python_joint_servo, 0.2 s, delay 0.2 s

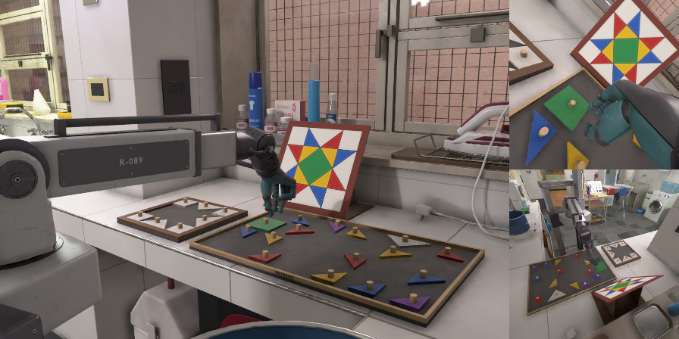R joints 19 87 86 12 -51 -19, 696 -175 934, 1 1 -100, 100 -8 1, 23, tips 15 29 122, 24 66 123, 6 66 123, -9 31 78, -18 32 70. Torso joints 666. Base. Camera -388 -659 1307, 87 44 -21, 44 -90 -3
arm.servo_j([0.333, 1.514, 0.086, 0.210, -0.892, -0.326])
arm.gripper.move(0.023)
arm.move_thumb(0.015, 0.029, 0.122)
arm.move_index(0.024, 0.066, 0.123)
arm.move_middle(0.006, 0.066, 0.123)
arm.move_ring(-0.009, 0.031, 0.078)
arm.move_little(-0.018, 0.032, 0.070)
torso.move(0.666)
base.move(0.000, 0.000, 0.000)

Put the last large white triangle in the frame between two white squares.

arm.servo_j([0.430, 1.518, 0.121, 0.080, -0.874, -0.126])
arm.move_thumb(0.015, 0.029, 0.121)
arm.move_ring(-0.009, 0.031, 0.077)
arm.move_little(-0.018, 0.033, 0.070)
